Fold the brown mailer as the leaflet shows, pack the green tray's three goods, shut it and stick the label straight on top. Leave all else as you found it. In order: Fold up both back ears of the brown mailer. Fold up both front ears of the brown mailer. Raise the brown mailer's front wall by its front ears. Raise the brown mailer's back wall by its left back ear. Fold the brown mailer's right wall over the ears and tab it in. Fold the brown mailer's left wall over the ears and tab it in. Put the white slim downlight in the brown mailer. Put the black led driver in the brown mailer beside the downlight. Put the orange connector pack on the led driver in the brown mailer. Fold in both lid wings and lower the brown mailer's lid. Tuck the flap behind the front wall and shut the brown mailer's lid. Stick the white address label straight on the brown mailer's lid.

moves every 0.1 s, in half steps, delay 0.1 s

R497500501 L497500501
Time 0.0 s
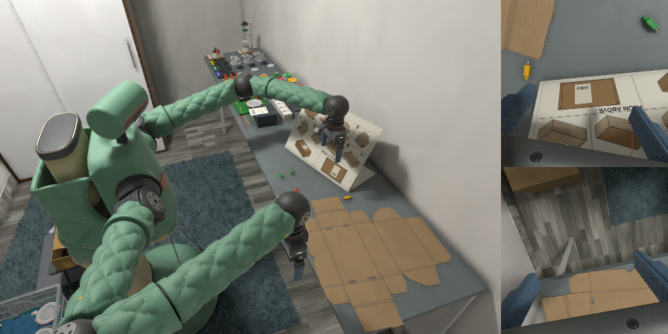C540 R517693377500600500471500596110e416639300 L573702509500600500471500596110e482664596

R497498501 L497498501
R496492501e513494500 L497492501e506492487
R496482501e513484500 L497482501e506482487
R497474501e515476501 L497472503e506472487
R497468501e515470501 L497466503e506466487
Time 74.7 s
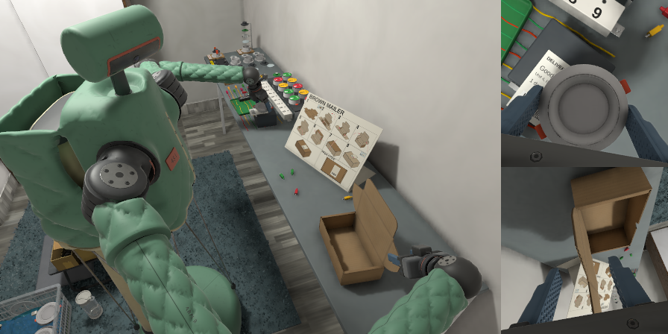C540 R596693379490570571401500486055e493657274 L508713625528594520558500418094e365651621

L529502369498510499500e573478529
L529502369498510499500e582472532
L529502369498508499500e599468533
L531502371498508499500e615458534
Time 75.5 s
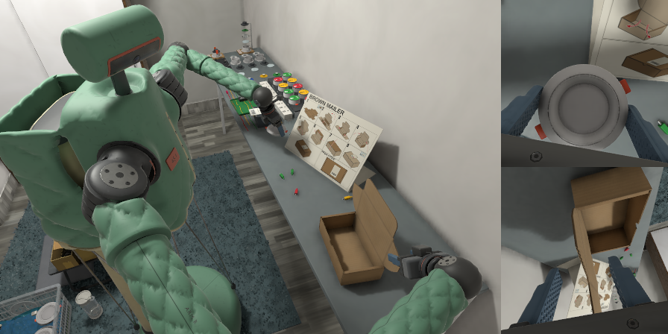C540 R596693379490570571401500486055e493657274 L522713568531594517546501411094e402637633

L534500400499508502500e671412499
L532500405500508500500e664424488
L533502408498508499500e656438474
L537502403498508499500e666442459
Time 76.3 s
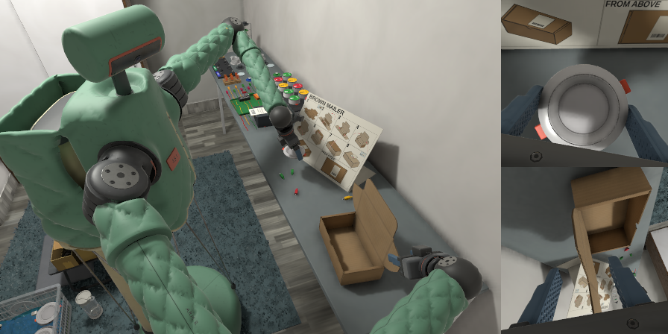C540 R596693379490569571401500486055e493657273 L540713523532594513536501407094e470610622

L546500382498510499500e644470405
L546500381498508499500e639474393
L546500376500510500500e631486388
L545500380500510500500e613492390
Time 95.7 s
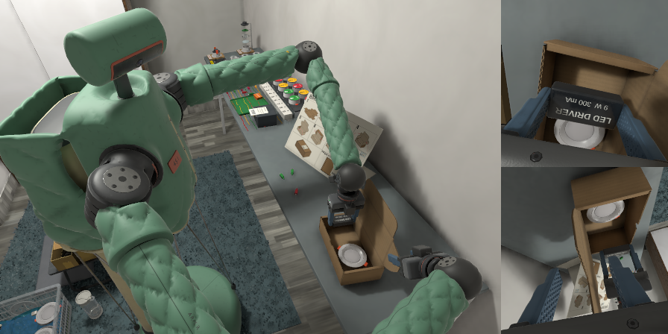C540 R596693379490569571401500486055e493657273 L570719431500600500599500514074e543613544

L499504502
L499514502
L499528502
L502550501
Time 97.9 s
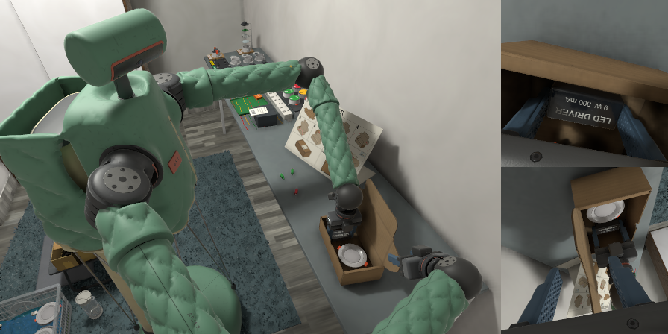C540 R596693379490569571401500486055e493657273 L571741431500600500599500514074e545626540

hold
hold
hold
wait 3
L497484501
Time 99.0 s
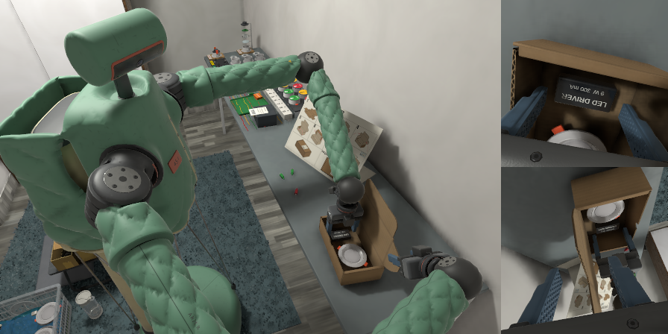C540 R596693379490569571401500486055e493658273 L571731431500600500599500514085e545621541

L482418542500498500500e482452540
L471450579500496500500e469470572
L463478610500496500500e457482591
L456496631499494502500e446490604
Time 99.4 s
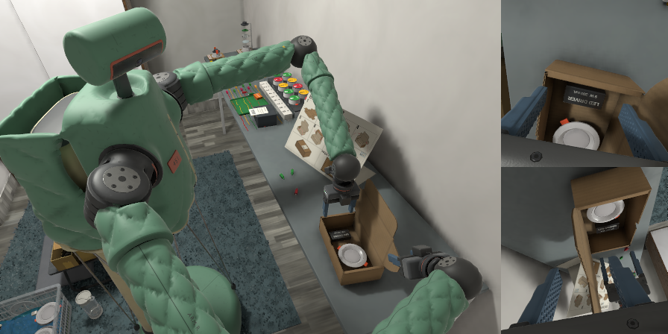C540 R596693378490569571401500486055e493657273 L567716443501600500599499516085e540611553

L454500630499494502500e440496602
L457494627500494500500e432492602
L454502624502496501500e427500598
L456500624502496501500e421500596
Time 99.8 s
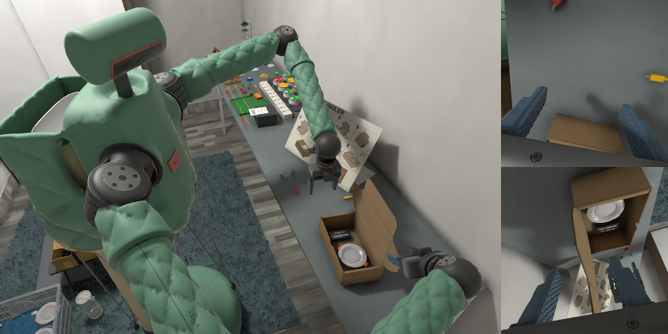C540 R596693379490570571401500486055e493658273 L557716471500600500598500520085e525608578

L456498624500496500500e414496591
L452502630500496500500e404500590
L453504628502496501500
L455500628502496501500
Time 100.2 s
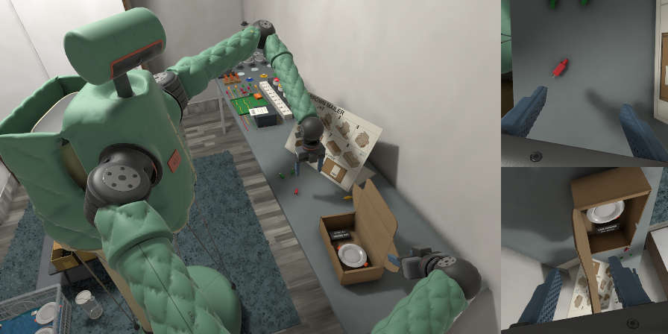C540 R596693379490569571401500486055e493658273 L547716499500600500597500523085e503609601

L454500624500496500500
L454500626500496500500e378512569
L453502628502496501500
L455502626502496501500
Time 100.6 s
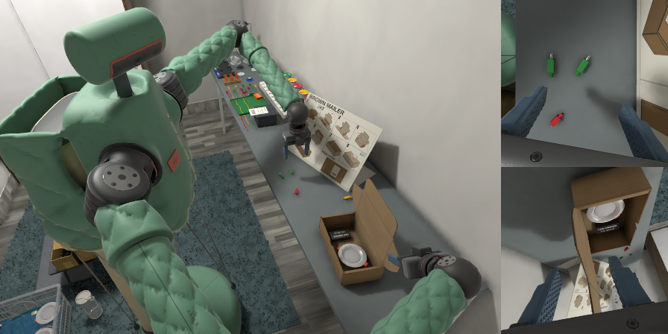C540 R596693379490569571401500486055e493658273 L538715526500600500597500525085e474613621

L456502624500496500500
L457500623500496500500
L457500623502496501500
L459502628502496501500
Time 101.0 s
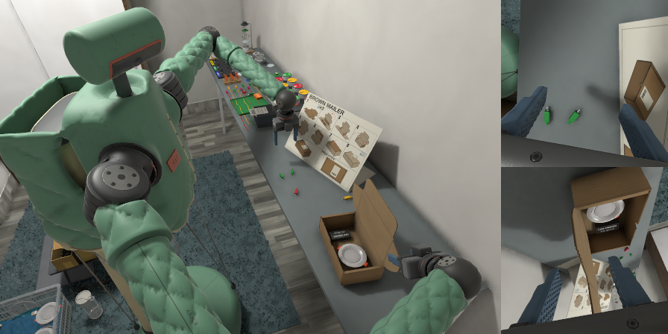C540 R596693379490569571401500486055e493658273 L528715552500600500596500528085e441621632

L463502629502496501500
L467502630500496500500
L468502633500496500500
L471502630e424524493
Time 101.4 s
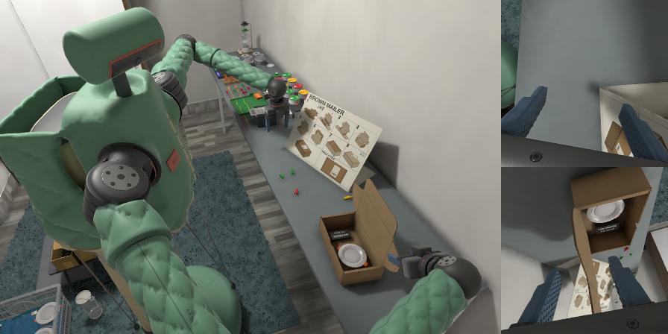C540 R596693379490569571401500486055e493658274 L521715580500600499595500531085e412630634

L475502631502496501500e439524492
L479504632e454516493
L478502634503496499500e460510493
L479502632e470508494
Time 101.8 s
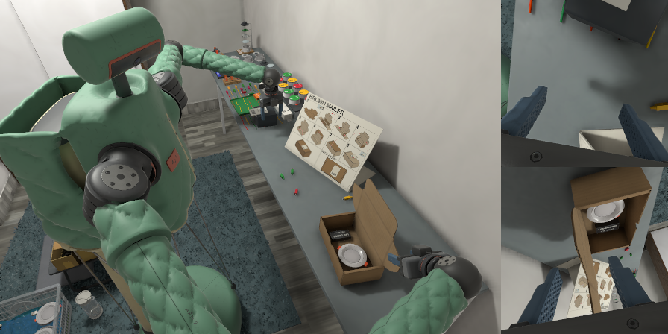C540 R596693379490570571401500486055e493658274 L516715609500600500594500533085e395635632

L479502632500498500500e482506496
L480502628500496500500e496502499
L479502632
L479502632502496501500e506498502
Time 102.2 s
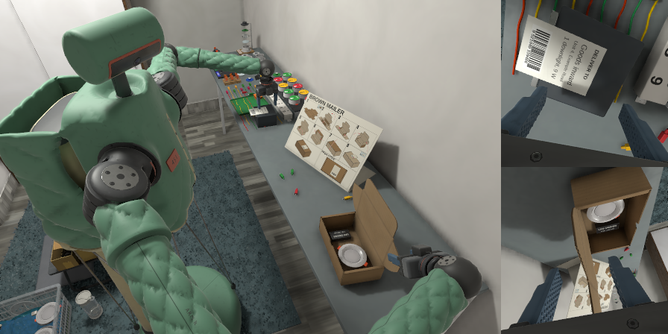C540 R596693379490570571401500486055e493658274 L511715637500600499593500536085e387637630

L479500632e516500503
L482500629503498499500e520496504
L481500631503496499500e529490508
L479506630e541492510
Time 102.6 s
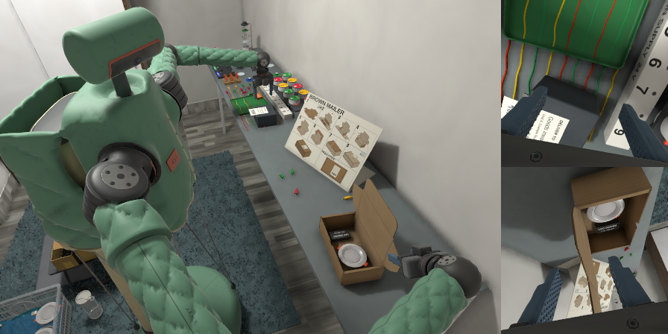C540 R596693379490570571401500486055e493658274 L507716666500600499593500538085e387637630

L481508626502498501500e549488510
L479514624502496501500e554484510
L478522617e558486509
L481522601503498499500
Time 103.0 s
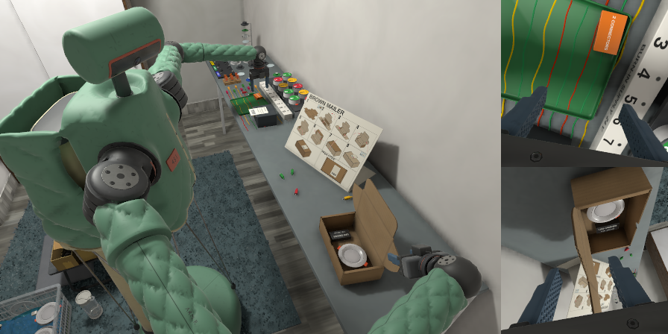C540 R596693379490570571401500486055e493658274 L502718694500600499592501540085e394636632

L485520582503498499500
L490514554
L494508532
L497502514
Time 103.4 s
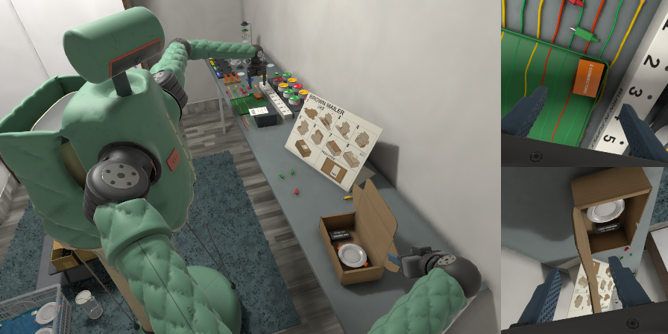C540 R596693379490570571401500486055e493658274 L499722710500600499591500541085e404633633

hold
hold
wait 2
L499500496
L500500494
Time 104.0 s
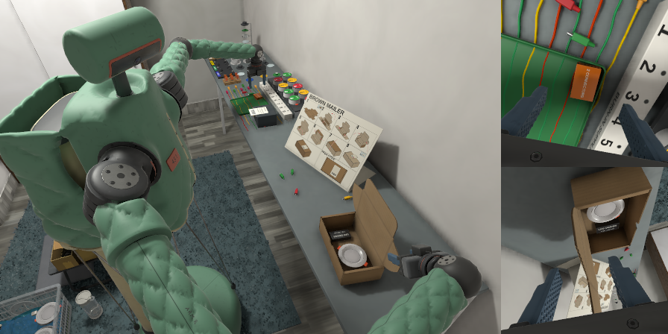C540 R596693379490570571401500486055e493658274 L499723711500600500591500541085e405633633

hold
hold
L499512497500500500465
L498526499e530484504
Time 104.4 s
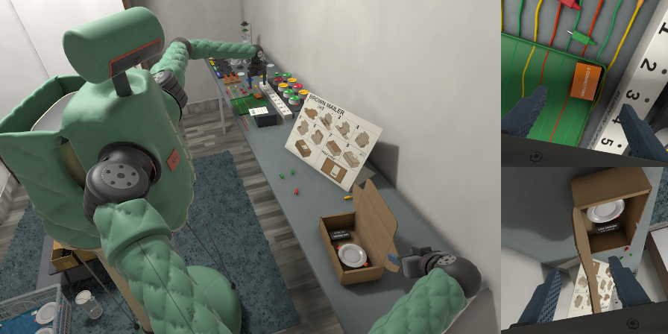C540 R596693379490570571401500486055e493658274 L499723711500600500591500541085e405633633

L499546502e545474505
L499560502e554476503
L500556500e550484502
L500540500e542490501
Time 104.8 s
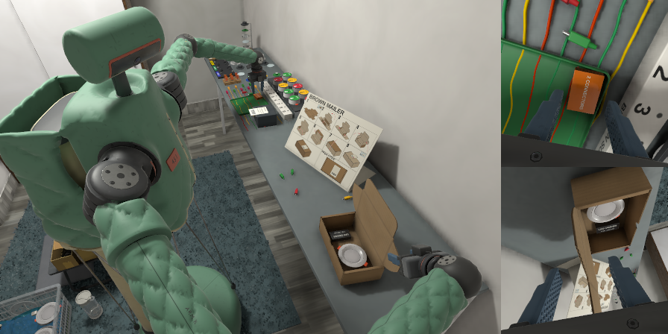C540 R596693379490570571401500486055e493658274 L499734711500600500591500541050e412629634

L499526497e533494503
L496518499e525496500
L496514499e522498499
L499508497e518498502
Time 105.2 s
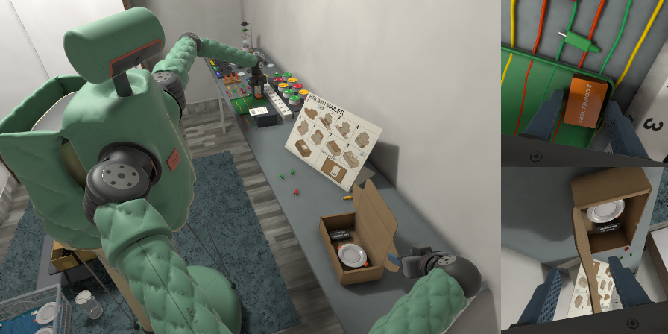C540 R596693379490570571401500486055e493658274 L499739711500600500591500541050e417628634

hold
hold
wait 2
L499502497499500502487
L499500497
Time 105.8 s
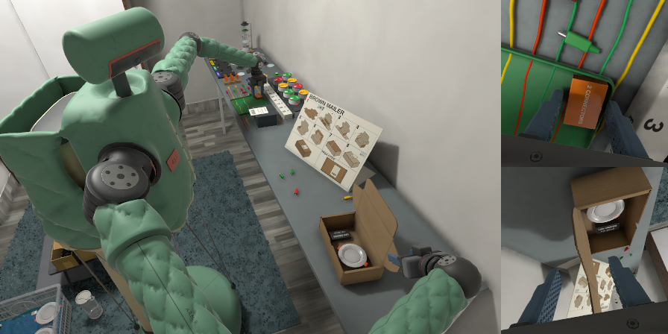C540 R596693379490570571401500486055e493658274 L499739711501600501591499541050e417627634

hold
hold
L499500497500500500497
hold
hold
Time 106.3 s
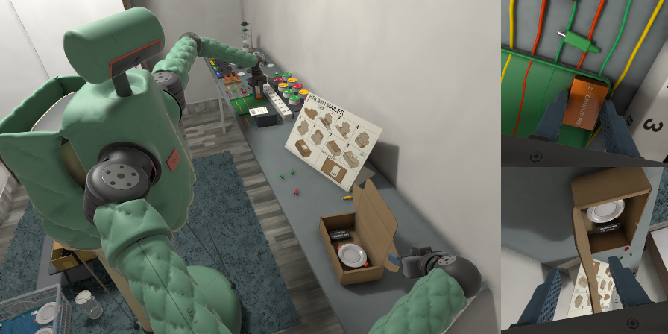C540 R596693379490570571401500486055e493658274 L499739711500600500591500541038e417627634

hold
L499488497
L499472497
L499444497
L497422495
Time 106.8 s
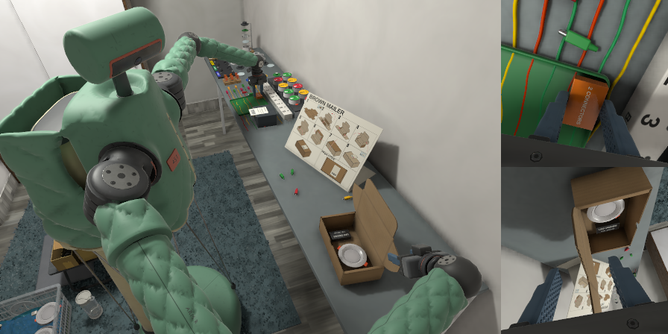C540 R596693379490570571401500486055e493658274 L500737711500600500591500541038e415627634

L499410485500502500500
L501410465
L508436425500504500500
L512472390e448500493
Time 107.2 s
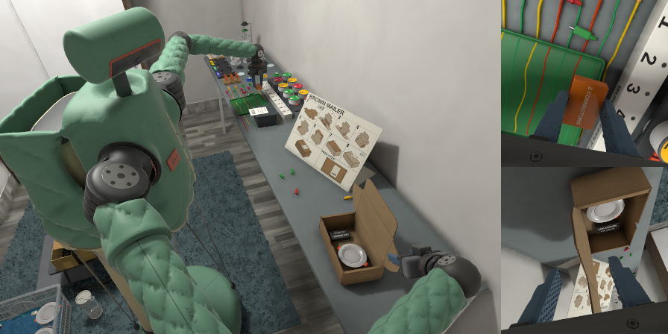C540 R596693379490570571401500486055e493658274 L500718708500600500591500540038e404626634

L516492370500504500500e454502493
L516500364e466502495
L516504364498504499500
L517504360
